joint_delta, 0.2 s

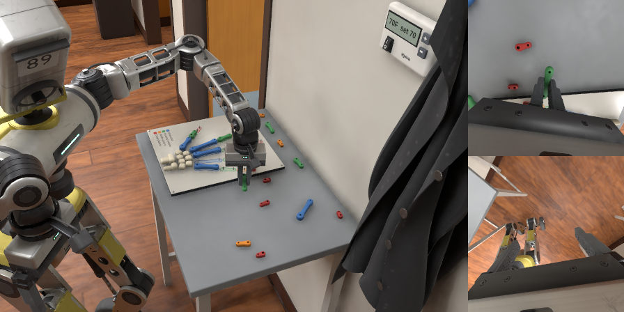R joints 6 113 28 127 -51 101 -135, 265 -305 295, 0 0 -100, 0 -100 0, 110. L joints 100 52 -114 99 -86 73 -29, 455 265 50, 0 0 -100, -96 -28 0, 10. Torso joints 410. Base. Camera 644 -665 910, -18 76 -63, 97 24 1

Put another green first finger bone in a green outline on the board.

R500499500502499499501500 L521553491525498512632490 T501 B500500500
